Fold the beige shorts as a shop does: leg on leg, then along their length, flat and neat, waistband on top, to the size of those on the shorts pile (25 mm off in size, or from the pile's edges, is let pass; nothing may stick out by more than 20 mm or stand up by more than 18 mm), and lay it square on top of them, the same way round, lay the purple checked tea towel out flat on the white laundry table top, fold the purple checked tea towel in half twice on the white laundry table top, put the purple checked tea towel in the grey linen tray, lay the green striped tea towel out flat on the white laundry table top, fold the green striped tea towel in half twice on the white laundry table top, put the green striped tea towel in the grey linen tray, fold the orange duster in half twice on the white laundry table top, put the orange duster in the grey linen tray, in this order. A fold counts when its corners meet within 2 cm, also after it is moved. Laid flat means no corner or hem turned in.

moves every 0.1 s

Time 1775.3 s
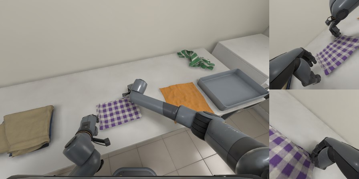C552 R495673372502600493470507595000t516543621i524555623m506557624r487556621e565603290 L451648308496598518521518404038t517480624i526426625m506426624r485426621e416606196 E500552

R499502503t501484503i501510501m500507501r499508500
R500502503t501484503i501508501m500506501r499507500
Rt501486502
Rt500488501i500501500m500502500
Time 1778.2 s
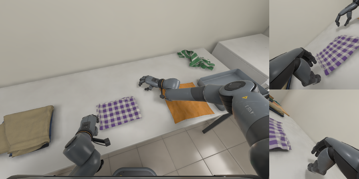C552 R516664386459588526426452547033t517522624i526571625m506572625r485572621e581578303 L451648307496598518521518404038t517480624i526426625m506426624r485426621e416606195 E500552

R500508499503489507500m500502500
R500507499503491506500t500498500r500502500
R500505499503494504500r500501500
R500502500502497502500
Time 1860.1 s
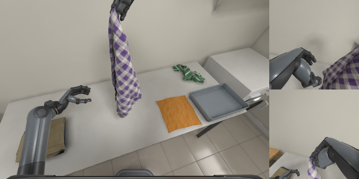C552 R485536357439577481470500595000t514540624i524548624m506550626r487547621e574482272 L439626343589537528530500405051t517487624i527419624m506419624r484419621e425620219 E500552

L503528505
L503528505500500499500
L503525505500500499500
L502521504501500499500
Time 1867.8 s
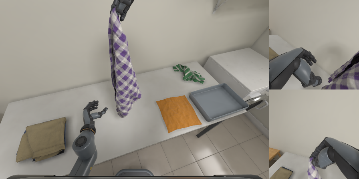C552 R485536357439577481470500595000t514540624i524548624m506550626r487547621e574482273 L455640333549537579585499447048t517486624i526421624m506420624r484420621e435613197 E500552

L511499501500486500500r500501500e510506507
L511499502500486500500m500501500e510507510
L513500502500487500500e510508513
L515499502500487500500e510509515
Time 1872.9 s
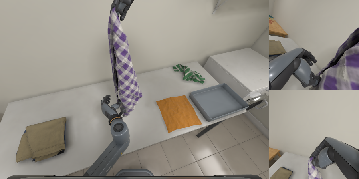C552 R485536357439577481470500595000t514540624i524548624m506550626r487547621e574482272 L471640344523537590597500475047t517485624i526421624m506422624r485421621e437623222 E500552

hold
hold
L500500502
L500500504
L501500507
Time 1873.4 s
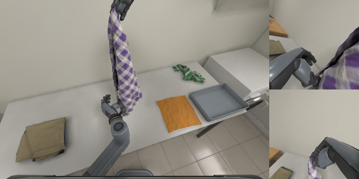C552 R485536357439577481470500595000t514540624i524548624m506550626r487547621e574482272 L472640346523537590597500475047t517485624i526421624m506422624r485421621e437623222 E500552

L501501508
L500501509
L499500509
L498500508
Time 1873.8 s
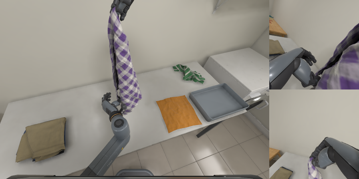C552 R485536357439577481470500595000t514540624i524548624m506550626r487547621e574482272 L471641349523537590597500475047t517485624i526421624m506422624r485421621e438624225 E500552

L498501507
L498501507
L498501508
L497502508
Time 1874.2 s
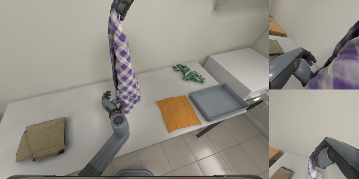C552 R485536357439577481470500595000t514540624i524548624m506550626r487547621e574482272 L471641353523537590597500475047t517485624i526421624m506422624r485421621e439624228 E500552

L497501508
L497501507
L497502505
L498501503
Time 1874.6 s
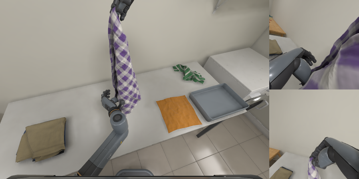C552 R485536357439577481470500595000t514540624i524548624m506550626r487547621e574482272 L469642356523537590597500475047t517485624i526421624m506422624r485421621e439624230 E500552

L498500502
L499500502
hold
L500500500
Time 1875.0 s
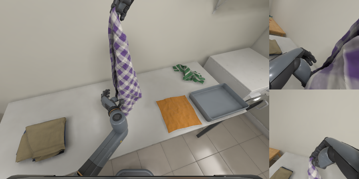C552 R485536357439577481470500595000t514540624i524548624m506550626r487547621e574482272 L469642357523537590597500475047t517485624i526421624m506422624r485421621e439624231 E500552

hold
hold
hold
hold
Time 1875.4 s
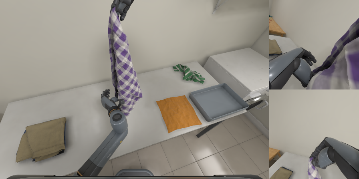C552 R485536357439577481470500595000t514540624i524548624m506550626r487547621e574482272 L469642356523537590597500475047t517485624i526421624m506422624r485421621e439624231 E500552

hold
hold
hold
hold
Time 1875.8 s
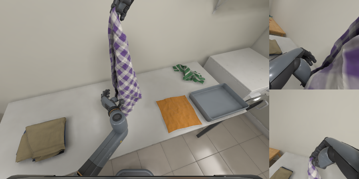C552 R485536357439577481470500595000t514540624i524548624m506550626r487547621e574482272 L469642356523537590597500475047t517485624i526421624m506422624r485421621e439624231 E500552

hold
hold
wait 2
L500501499t500498500i500501500r500505500
L501502499t500493499i500503500m500502500r501506500
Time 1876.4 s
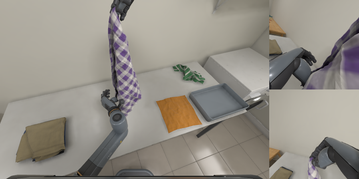C552 R485536357439577481470500595000t514540624i524548624m506550626r487547621e574482272 L469643356523537590597500475046t517485624i526422624m506422624r485423621e439624231 E500552

L501503499t500495500i500505500m500505500r500504500
L501503499t500496500r500504500
L501503499t500497500i500504500m500505500
L501503499i500501500m500501500r500504500
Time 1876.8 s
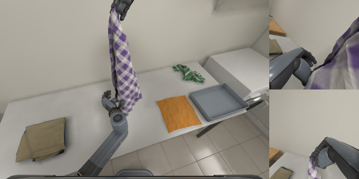C552 R485536357439577481470500595000t514540624i524548624m506550626r487547621e574482272 L469644356523537590597500475035t517479623i526427624m506427624r485428621e439624231 E500552

Lt501489498i500505499m500503499r500503500
L501501499499499500500t500497500i500503500m500504500r500504500
L501501499t500497500i500503500
L501502499t499500501i500502501m500504501r500505500
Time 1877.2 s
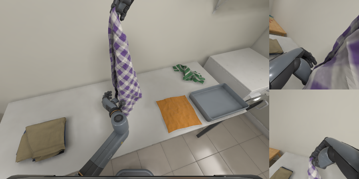C552 R485536357439577481470500595000t514540624i524548624m506550626r487547621e574482272 L470645356523538590597500476027t517474623i526430624m506431624r486432621e439624231 E500552

Lt500498501i500503501m500504501
L501500499t500497500i500504500m500505500r500505500
Lt500496500i500505500m500505500
L501500499t500495500i499506500m500506500r500504500
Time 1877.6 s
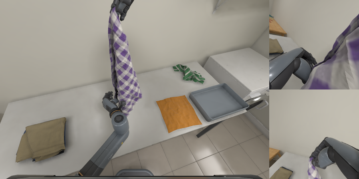C552 R485536357439577481470500595000t514540624i524548624m506550626r487547621e574482272 L470645355523538590597500476019t517471623i525435625m506436625r486437621e440624231 E500552

hold
L501500499t500496500i500505500m500505500r500505500
Lt500496500i500505500
L501500499t500495499i500504499m500502499r501506500
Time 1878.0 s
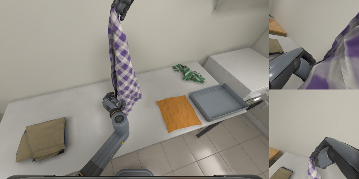C552 R485536357439577481470500595000t514540624i524548624m506550626r487547621e574482272 L470645355523538590597500476008t517466624i525441625m506442625r486442621e440624231 E500552

Lt500499500i500502500m500503500r500502500
Lt500496500i499505500m500505500r500505500
Lr500505500
L501500500t500496500i499506500m500506500
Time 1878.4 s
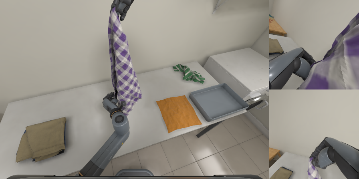C552 R485536357439577481470500595000t514540624i524548624m506550626r487547621e574482272 L471645355523538590597500476001t517463624i524445625m506446625r487447621e440624231 E500552

Lt500495500i499506500m500506500r500505500
Li499506499m500506500r500504500
Lt500494500
Lt500492497i500506498m500504498
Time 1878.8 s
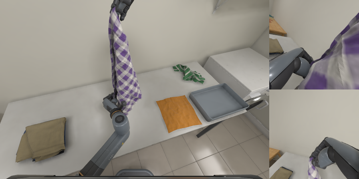C552 R485536357439577481470500595000t514540624i524548624m506550626r487547621e574482272 L471645355523538590597500476000t517462625i524448625m506450626r487452621e440624231 E500552

Lt502480493i499512496m500508496
Lt504470486i498518492m500511494
Lt504468485i498519491m500511494
hold
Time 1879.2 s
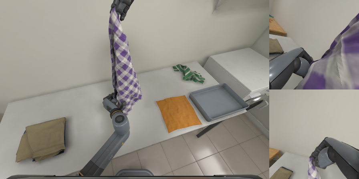C552 R485536357439577481470500595000t514540624i524548624m506550626r487547621e574482272 L471645355523538590597500476000t516460624i524450625m506451625r487452621e440624231 E500552

hold
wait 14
R503501502 L494499498500502500500
R507503504 L487497496499505500500
R511504507 L480494495498508500500
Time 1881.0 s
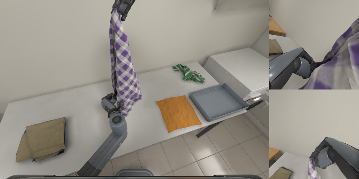C552 R487536358439577481470500595000t514540624i524548624m506550626r487547621e575482273 L468644354526539589596500472000t516460624i524450625m506451625r487452621e437624229 E500552

R514505508 L476492494498509501500
R514506509e511508507 L474491494498510501500e468491486
R514508509 L474491495498510501500
R513508509 L475491495497510501500
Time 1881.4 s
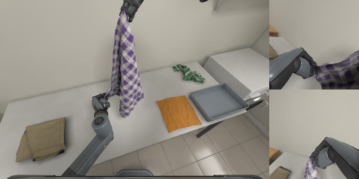C552 R493539362439577481470500595000t514540624i524548624m506550626r487547621e579486275 L458641352538542583591500458000t516459624i524450625m506451625r487452621e424620223 E500552

R512509509 L476490495497510501500
R511508509 L475488496498510502500
R510508508 L475488496498509502500e463481495
R510509508 L476488497498509502500
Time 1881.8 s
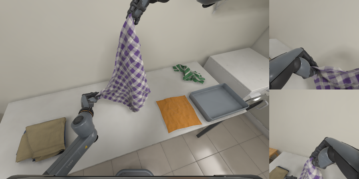C552 R498543366439577481470500595000t514540624i524548624m506550626r487547621e581488278 L447636349549546574583500445000t516459624i524450625m506451626r487452621e409613219 E500552

R509510508500500501500 L475488497497509502500
R509511508 L475486498497509502500
R510511508 L476485499498509502500
R509512508499500501500 L477485499498509503500e465464504
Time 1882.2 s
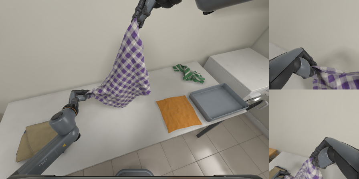C552 R502548370438576481470500595000t514540624i524548624m506550626r487547621e584492281 L437631348558550565575500434000t516459623i524450625m506450626r487452621e394601219 E500552

R507512507 L477485499497509503500
R506513507 L477484500497509502500
R506514508500500501500 L477483501498509502500
R505514507 L479483501498509503500
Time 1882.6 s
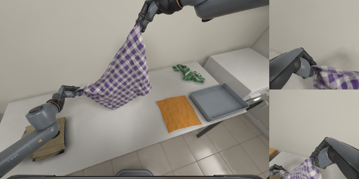C552 R505554373437575480470500595000t514540624i524548624m506550626r487547621e586496284 L427624348564554554565500424000t515458623i524449625m506450626r487452621e381584221 E500552

R505515507 L481482502497509503500
R504516507500500501500 L483481502498508503500
R503517506 L484481501498507503500
R503518506500500501500 L485480501498507503500
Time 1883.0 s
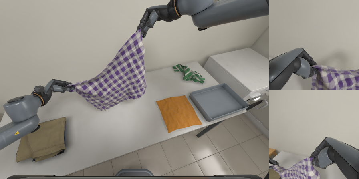C552 R506561376436574479469500595000t514540624i524548624m506550626r487547621e587501288 L419616348568559544555500416000t515458623i524449625m506450626r487452621e374565224 E500552

R502519506 L485479502498506503500
R502520506499501501500 L485478502498506504500
R502521506499501502500 L486478502499507504500
R501523506 L487477503499507503500
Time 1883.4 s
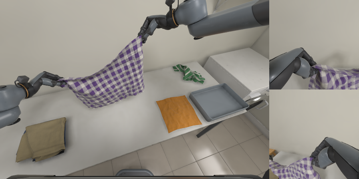C552 R507570379434572479470500595000t514540624i524548624m506550626r487547621e589507292 L412607348568564536546501411000t515458623i524450625m506450626r487452621e372548227 E500552

R502524506500500501500 L487476503498507503500
R501525506 L489475503498507503500
R500525506500500501500 L491474504498507503500
R500523506 L492476504499506503500
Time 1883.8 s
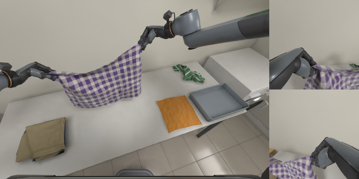C552 R507581381433572479470500595000t514540624i524548624m506550626r487547621e590515297 L407596350569568527536500407000t515458623i524450625m506450626r487452621e374535231 E500552

R500520504500500501500 L492480503499505503500
R499515503 L494484501499504502500
R499511502 L496489500499503501500
R500505500 L498494500
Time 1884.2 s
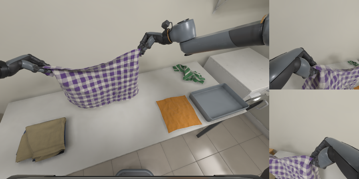C552 R507588383433571478469500595000t514540624i524548624m506550626r487547621e590521299 L405589350568570521531499405000t515458623i524450625m506450626r487452621e374534231 E500552

hold
L500499500
hold
R500500500
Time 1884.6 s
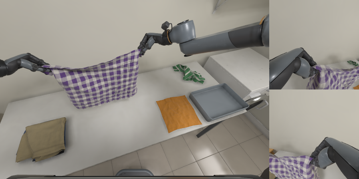C552 R507588383433571479470500595000t514540624i524548624m506550626r487547621e590521300 L404588351568570521530499405000t515458623i524450625m506450626r487452621e374534231 E500552

hold
R500500501
R501501501
hold
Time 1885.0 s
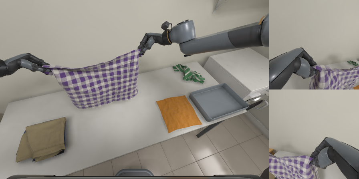C552 R507589383433571479470500595000t514540624i524548624m506550626r487547621e590521300 L404589351568570521530499405000t515458623i524450625m506450626r487452621e374534231 E500552

hold
R500499500
hold
hold
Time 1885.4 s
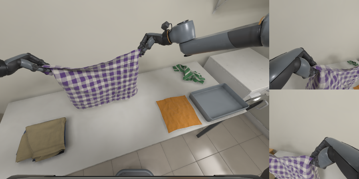C552 R507589383433571479470500595000t514540624i524548624m506550626r487547621e590521300 L404589351568570521530500405000t515458623i524450625m506450626r487452621e374534231 E500552

hold
hold
hold
hold
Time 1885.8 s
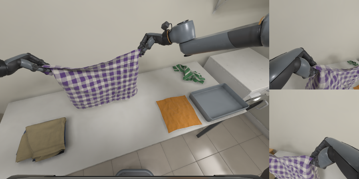C552 R507589383433571479470500595000t514540624i524548624m506550626r487547621e590521300 L404589351568570521530499405000t515458623i524450625m506450626r487452621e374534231 E500552

hold
hold
hold
hold
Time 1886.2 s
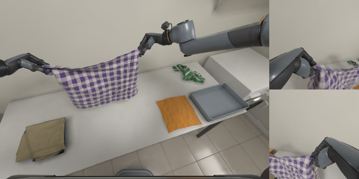C552 R507589383433571479470500595000t514540624i524548624m506550626r487547621e590521300 L404589351568570521530500405000t515458623i524450625m506450626r487452621e374534231 E500552

hold
hold
hold
hold
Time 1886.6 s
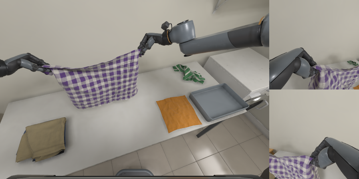C552 R507589383433571479470500595000t514540624i524548624m506550626r487547621e590521300 L404589351568570521530499405000t515458623i524450625m506450626r487452621e374534231 E500552

hold
hold
hold
hold
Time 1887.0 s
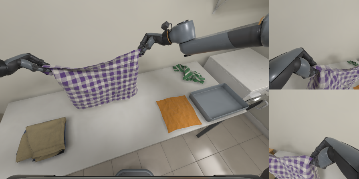C552 R507589383433571479470500595000t514540624i524548624m506550626r487547621e590521300 L404589351568570521530499405000t515458623i524450625m506450626r487452621e374534231 E500552

hold
hold
hold
hold
hold
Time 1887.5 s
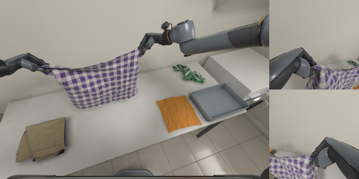C552 R507589383433571479470500595000t514540624i524548624m506550626r487547621e590521300 L404589351568570521530500405000t515458623i524450625m506450626r487452621e374534231 E500552

R501501502 L499501501
R501503504 L497503503
R501505506 L496504505e499503505
R501506507 L495505506e499504506
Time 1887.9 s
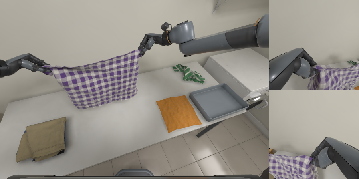C552 R508590385433571479470500595000t514540624i524548624m506550626r487547621e589522301 L403590352568570521530500405000t515458623i524450625m506450626r487452621e374535233 E500552

R501506508 L494505506e499503506
R501506509 L494506506500500501500
R501506509 L494505506
R501506508 L494506506
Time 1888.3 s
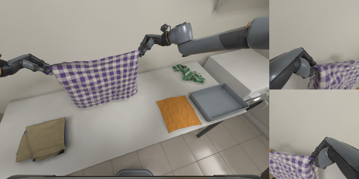C552 R508593389433571478469500595000t514540624i524548624m506550626r487547621e587525303 L400593355568571521530500405000t515458623i524450625m506450626r487452621e374535236 E500552

R502505508500501501500 L494506506
R502506508 L494506506
R502506508 L495505505
R501504507 L496504505
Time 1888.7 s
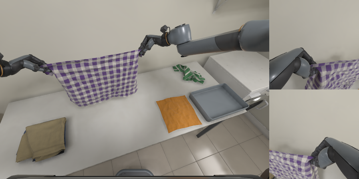C552 R508596393432570479470500595000t514540624i524548624m506550626r487547621e585529305 L398595357568571521530500405000t515458623i524450625m506450626r487452621e374533240 E500552

R501504504 L496503504
R501502503 L497502502
L498501500
hold
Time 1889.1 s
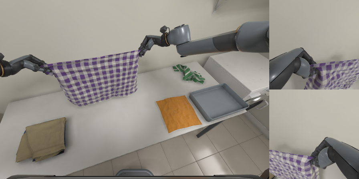C552 R508597394432570479470500595000t514540624i524548624m506550626r487547621e583530306 L397596358567571521530500405000t515457623i524450625m506450626r487452621e375531242 E500552

hold
R501500500
hold
hold
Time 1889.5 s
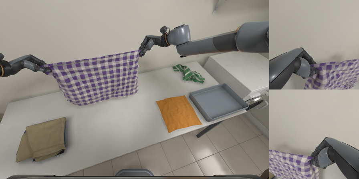C552 R509597394432570479470500595000t514540624i524548624m506550626r487547621e583530306 L397596358567571521530500405000t515457623i524450625m506450626r487452621e375531242 E500552

hold
hold
hold
hold
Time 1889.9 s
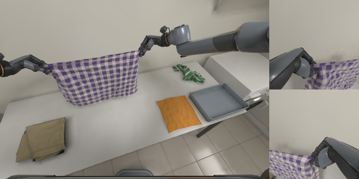C552 R509597394432570479470500595000t514540624i524548624m506550626r487547621e583530306 L397596358567571521530500405000t515457623i524450625m506450626r487452621e375531242 E500552

hold
hold
hold
hold
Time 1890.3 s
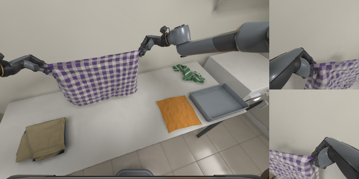C552 R509597394432570479470500595000t514540624i524548624m506550626r487547621e583530306 L397596358567571521530500405000t515457623i524450625m506450626r487452621e375531242 E500552

hold
hold
hold
hold
